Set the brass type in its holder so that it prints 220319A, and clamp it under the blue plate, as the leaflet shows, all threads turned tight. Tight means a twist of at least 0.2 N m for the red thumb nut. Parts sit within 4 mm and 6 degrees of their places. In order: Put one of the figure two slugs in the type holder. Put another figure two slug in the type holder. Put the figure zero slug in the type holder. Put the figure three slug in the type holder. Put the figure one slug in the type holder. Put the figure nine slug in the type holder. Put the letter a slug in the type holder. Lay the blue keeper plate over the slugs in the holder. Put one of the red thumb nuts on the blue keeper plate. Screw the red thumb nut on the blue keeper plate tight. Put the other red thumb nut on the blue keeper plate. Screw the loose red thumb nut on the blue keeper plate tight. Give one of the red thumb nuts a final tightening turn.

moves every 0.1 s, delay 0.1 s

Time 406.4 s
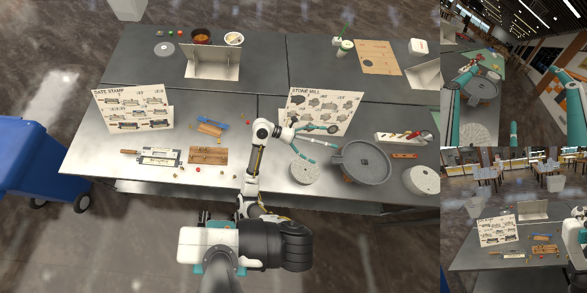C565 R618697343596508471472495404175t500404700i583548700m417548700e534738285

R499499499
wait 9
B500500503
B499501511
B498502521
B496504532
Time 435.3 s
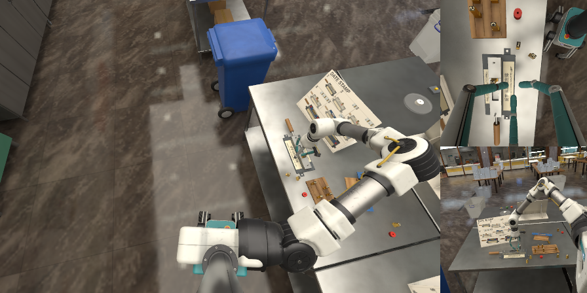C565 R611756357502600499404502529028t500480699i518510699m482510700e624619296

B492520500
hold
hold
hold
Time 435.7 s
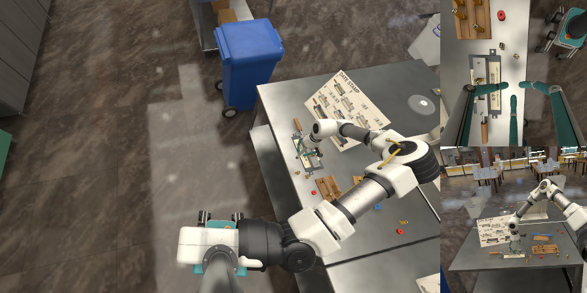C565 R620756357502600499404503529028t500480699i518510699m482510700e631621294

hold
hold
hold
hold
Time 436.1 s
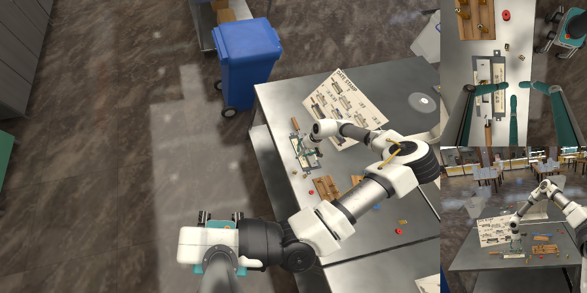C565 R615757357501600499404501529028t500480699i518510699m482510700e624621294

hold
hold
hold
hold
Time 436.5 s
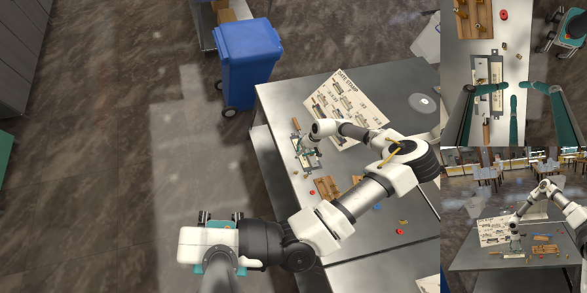C565 R615756357502600499404502529028t500480699i518510699m482510700e625620294

hold
hold
hold
R499498499
R500498499501498500500
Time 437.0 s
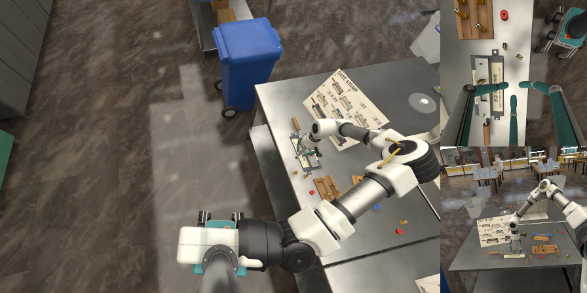C565 R615756357501600499404502529028t500480699i518510699m482510700e625620294

R502497498501496501500e509508491
R505497497502494501500e514512486
R509496497503491501500e518515480
R512495497504489501500e521518475
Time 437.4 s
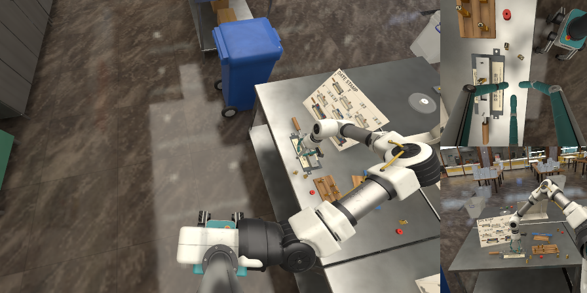C565 R616756357501600500403501525028t500480699i518510699m482510700e627621292

R516495497504487501500e524522469
R520494496505485500500e526526464
R525494495506484500500e526529461
R530493494507483498500e526533456
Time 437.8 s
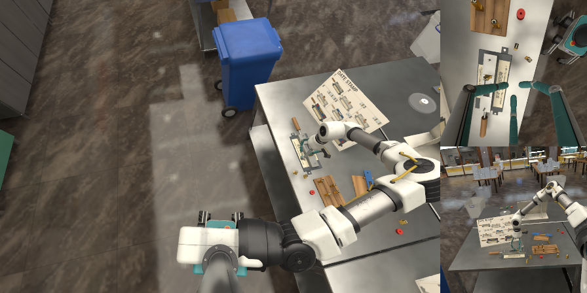C565 R621755356499600505401499511028t500480699i518510699m482510700e633627284

R535493492508482497500e525536451
R541493490508482496500e523540448
R547494487508483494500e520544445
R552496482508484493500e517548442
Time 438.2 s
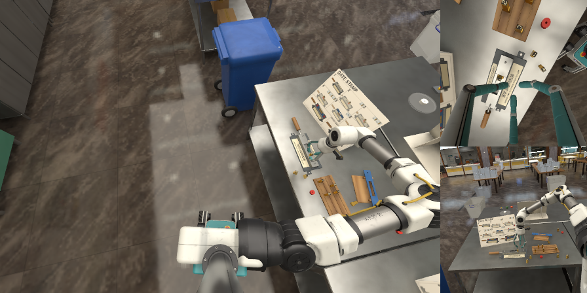C565 R633753355500599513400501492028t500480699i518510699m482510700e641637269

R557497477507485491500e512550441
R560499471506487490500e507551441
R563502465505489488500e502551442
R563505459503491488500e497551445
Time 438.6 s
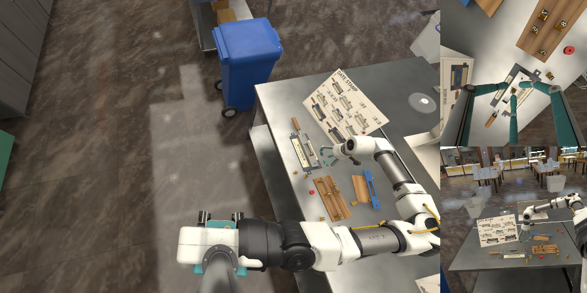C565 R651752349506598521403511476028t500480699i518510699m482510700e645652250

R563509452501493488500e492551446
R561511446499494488500e488549449
R557514441498496489500e484548451
R552516438497497489500e481546455
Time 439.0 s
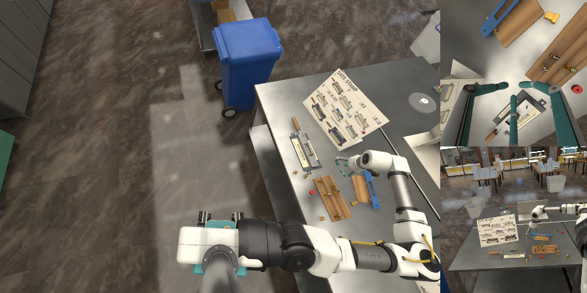C565 R671755335515596524408523468028t500480699i518510699m482510700e643669233

R546519436495499491500e479544460
R539520436494500492500e478540465
R532520438494501494500e478536470
R526519443494501495500e479531475
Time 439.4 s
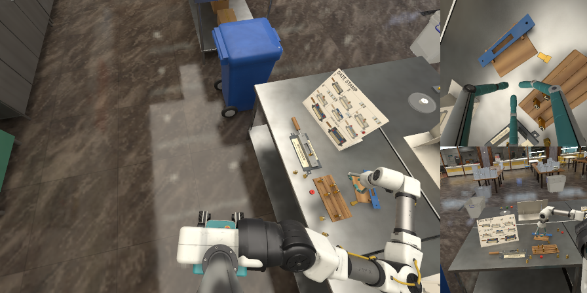C565 R686761316524595520411529466028t500480699i518510699m482510700e637683219

R520517449494501496500e481527480
R515515457494501497500e484522485
R510512466e488517490
R506508476497501498500e492511494
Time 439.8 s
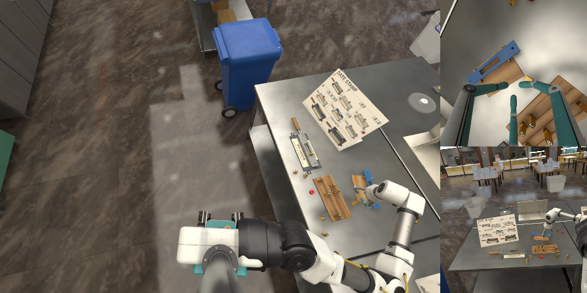C565 R694767300527595514412531465028t500480699i518510699m482510700e630692211

Re496506498
hold
R499499498
hold
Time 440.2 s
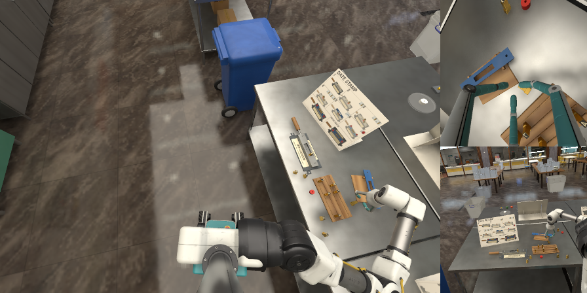C565 R695769295529595512412531465028t500480699i518510699m482510700e628695209

hold
R499507499t500499501i501501501m499501500
R499517499499500500500
R499528499t500499500i500501500
R499533499
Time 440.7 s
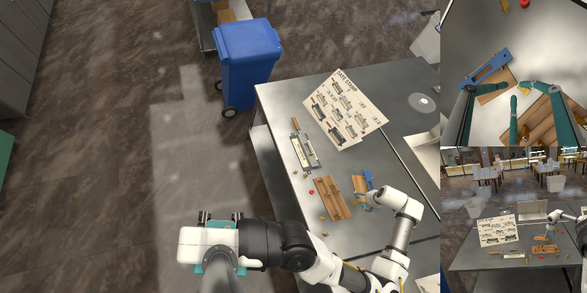C565 R695772295529595511412531465030t500479700i519511700m481511700e628695209

R498530499
R498524499
R498514500
hold
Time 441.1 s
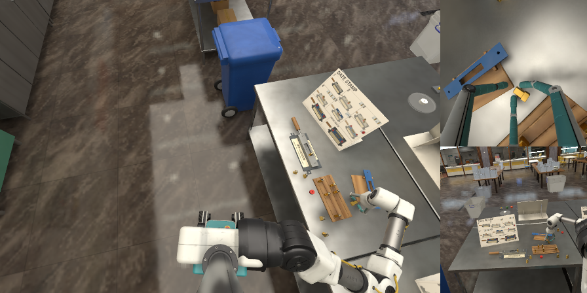C565 R695781294529595511412531464030t500479699i518511700m481511700e627698211

hold
Rt500502500i498498500m502499500
R499500499500501500500t500505500i496498500m504498500
Ri496498500m504498500
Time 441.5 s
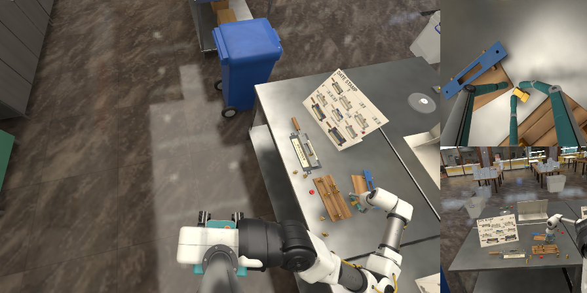C565 R695782295529595511412531464027t500480699i517510699m483510699e627698211

Rt500505500i496498500m504498500
Rt500501500i499500500m501500500
Rt500502499i497498499m503498499
Ri497499499
Rt500502499m503498499
